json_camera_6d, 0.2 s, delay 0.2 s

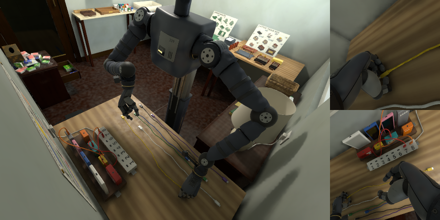R -155 28 774, 54 83 13, -80 47 37, 15, tips 15 26 124, 15 68 125, 6 43 74, -10 40 66, -22 39 60. L 98 419 814, -12 69 72, 57 -54 61, 7, tips 18 -31 106, 18 -63 107, 6 -44 74, -10 -40 66, -21 -39 60. Base. Camera 856, 12 -68 -72
{"right": {"position": [-0.155, 0.028, 0.774], "rotation": [-0.243, 0.305, -0.921, -0.803, 0.470, 0.367], "gripper": 0.015, "thumb": [0.015, 0.026, 0.124], "index": [0.015, 0.068, 0.125], "middle": [0.006, 0.043, 0.074], "ring": [-0.010, 0.040, 0.066], "little": [-0.022, 0.039, 0.060]}, "left": {"position": [0.098, 0.419, 0.814], "rotation": [-0.810, -0.484, 0.331, 0.574, -0.541, 0.614], "gripper": 0.007, "thumb": [0.018, -0.031, 0.106], "index": [0.018, -0.063, 0.107], "middle": [0.006, -0.044, 0.074], "ring": [-0.010, -0.040, 0.066], "little": [-0.021, -0.039, 0.060]}, "base": [0.000, 0.000, 0.000]}

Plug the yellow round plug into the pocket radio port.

{"right": {"position": [-0.155, 0.029, 0.774], "rotation": [-0.243, 0.305, -0.921, -0.803, 0.470, 0.367], "gripper": 0.015, "thumb": [0.016, 0.025, 0.124], "index": [0.016, 0.068, 0.125], "middle": [0.006, 0.044, 0.075], "ring": [-0.010, 0.041, 0.066], "little": [-0.021, 0.039, 0.059]}, "left": {"position": [0.099, 0.420, 0.815], "rotation": [-0.810, -0.484, 0.331, 0.574, -0.542, 0.613], "gripper": 0.000, "thumb": [0.018, -0.036, 0.106], "index": [0.018, -0.056, 0.108], "middle": [0.006, -0.044, 0.074], "ring": [-0.010, -0.040, 0.066], "little": [-0.021, -0.039, 0.060]}, "base": [0.000, 0.000, 0.000]}
